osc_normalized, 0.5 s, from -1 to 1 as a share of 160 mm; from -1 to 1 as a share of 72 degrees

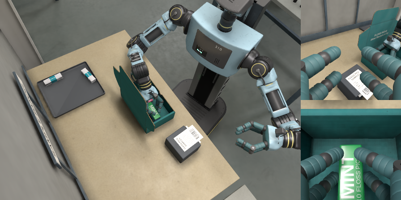R 488 -26 51, 16 58 -80, 96 -27 0, 11, tips 19 -16 129, 19 12 128, -19 23 131, -19 -23 130. L 468 339 316, 54 -81 -24, -82 -57 8, 24, tips 19 20 131, 19 -20 131, -19 -20 131, -19 20 131. Base. Camera 938 280 1133, -39 -29 -87, -66 75 5

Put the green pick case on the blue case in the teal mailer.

[-0.001, 0.000, -0.005, 0.000, 0.000, 0.000, 0.09, 0.000, -0.099, 0.013, 0.000, 0.118, 0.017, 0.000, 0.131, 0.022, 0.000, -0.129, 0.022, 0.000, 0.000, 0.000, 0.000, 0.000, 0.000, 0.57, 0.000, 0.000, 0.000, 0.000, 0.000, 0.000, 0.000, 0.000, 0.000, 0.000, 0.000, 0.000, 0.000, 0.000, 0.000]
